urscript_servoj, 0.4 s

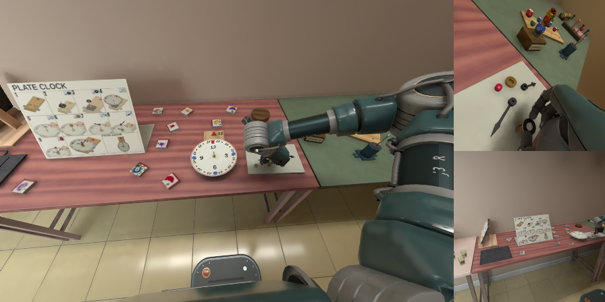R joints 104 43 -125 120 -111 96 -26, 452 -210 39, 0 1 -100, 25 -97 -1, 10, tips 17 29 107, 18 64 108, 6 43 65, -10 41 59, -22 41 53. Torso joints 628. Base. Head -5 52. Camera 128 -10 542, 62 -5 -79, -8 -100 0
servoj([1.8147, 0.7421, -2.1740, 2.0969, -1.9357, 1.6772, -0.4517])
rq_move(229)
set_thumb([0.017, 0.029, 0.107])
set_index([0.018, 0.064, 0.108])
set_middle([0.006, 0.043, 0.065])
set_ring([-0.010, 0.041, 0.059])
set_little([-0.022, 0.041, 0.053])
set_torso([0.628])
set_base([0.000, 0.000, 0.0000])
set_head([-0.0819, 0.9018])

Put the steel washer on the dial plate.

servoj([1.9527, 0.7125, -2.1383, 2.2141, -1.9705, 1.6733, -0.6011])
rq_move(255)
set_thumb([0.017, 0.031, 0.105])
set_index([0.018, 0.059, 0.106])
set_middle([0.006, 0.044, 0.065])
set_little([-0.021, 0.041, 0.053])
set_base([0.000, 0.000, -0.0002])
